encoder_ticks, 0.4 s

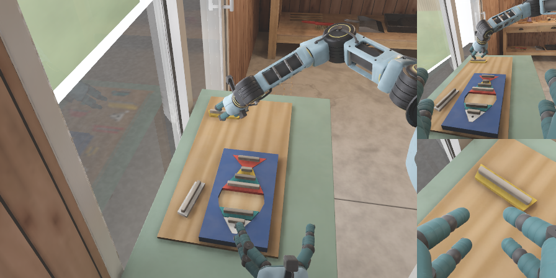R joints 100 75 -115 97 -130 78 11, 500 -548 105, 22 -60 -77, -94 -35 0, 32, tips 19 -24 131, 19 24 131, -19 24 131, -19 -24 131. L joints 33 17 -3 92 -74 93 -152, 488 83 276, -9 -99 -7, -99 9 -8, 112, tips 19 66 131, 19 -66 131, -19 -66 131, -19 66 131. Torso joints 687. Base. Camera 612 470 866, -3 -76 -65, -100 8 -5
3185,2904,734,3153,565,2938,2175,32,19,-24,131,19,24,131,-19,24,131,-19,-24,131,2419,2239,2012,3090,1206,3104,322,112,19,66,131,19,-66,131,-19,-66,131,-19,66,131,687,0,0,2048

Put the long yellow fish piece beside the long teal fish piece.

3174,3107,735,3110,593,2511,1648,32,19,-24,131,19,24,131,-19,25,131,-19,-24,131,2419,2239,2012,3089,1205,3104,322,112,19,66,131,19,-66,131,-19,-66,131,-19,66,131,687,0,0,2048
